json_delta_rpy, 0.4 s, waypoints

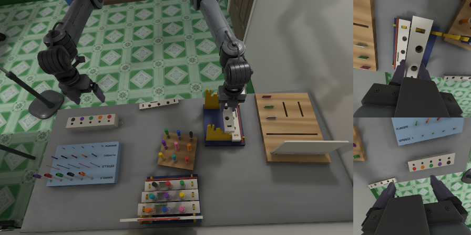R 260 -250 253, 0 0 -100, 0 -100 0, 94. L 297 303 166, 0 0 -100, -6 -100 0, 36. Base. Camera 684 143 838, -47 -7 -88, 3 99 -10

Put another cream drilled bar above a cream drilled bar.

{"right": {"position": {"x": -0.3, "y": -0.3, "z": 0.1}}, "left": {"position": {"x": 2.7, "y": 4.1, "z": -29.7}, "rotation": {"roll": 0.1, "pitch": -0.2, "yaw": 0.3}, "grip": 0.00}, "base": {"forward": -0.2, "left": 0.0, "turn_left": 0.0}}
